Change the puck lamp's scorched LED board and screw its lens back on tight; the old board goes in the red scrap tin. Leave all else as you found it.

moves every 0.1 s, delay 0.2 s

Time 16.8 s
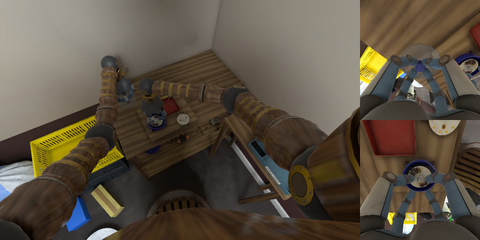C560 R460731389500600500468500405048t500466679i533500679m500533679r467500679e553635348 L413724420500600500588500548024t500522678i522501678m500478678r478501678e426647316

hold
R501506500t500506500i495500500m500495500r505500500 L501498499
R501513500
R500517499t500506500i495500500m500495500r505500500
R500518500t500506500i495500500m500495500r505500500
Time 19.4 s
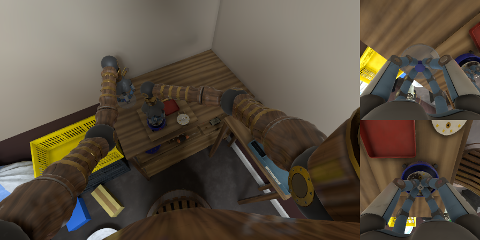C560 R461736390500600500469500405014t500485679i517500679m500518679r483500679e552636347 L413724420500600500588500548024t500521678i522500677m500477678r477501678e426647315

R510490515
R516497524
R521502532
R525506537
R527509539
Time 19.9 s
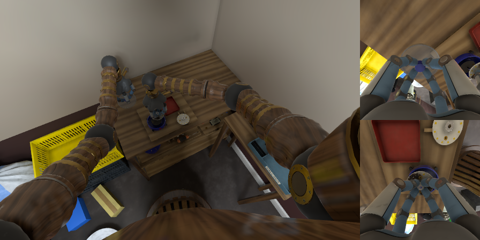C560 R465728397500600500469500405014t500485679i517500679m500519679r483500679e555633350 L413724420500600500588500548024t500521678i522500677m500477678r477501678e426647316

R525511537 Li490501495r508500496
R521513531
R516514524
R510513513
R504510504
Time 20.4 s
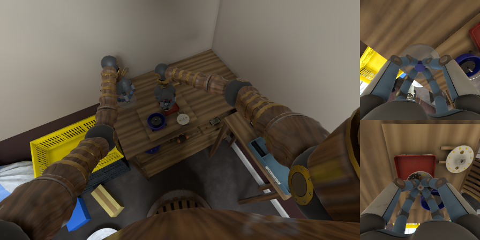C560 R478735417500600499469499405014t500485679i517500679m500519679r483500679e553630352 L413724420500600500588500548024t500521678i522500677m500478678r477501678e426647315

R501504500
hold
hold
hold
R500502499
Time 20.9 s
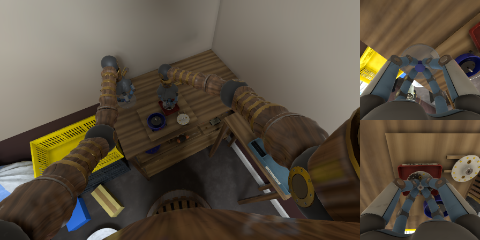C560 R481739421500600500469500405014t500485679i517500679m500519679r483500679e550630352 L413724420500600500588500548024t500521678i522501677m500478678r477501678e426647315

R500506499
R500510499
R500512499
R500511499
R500507498
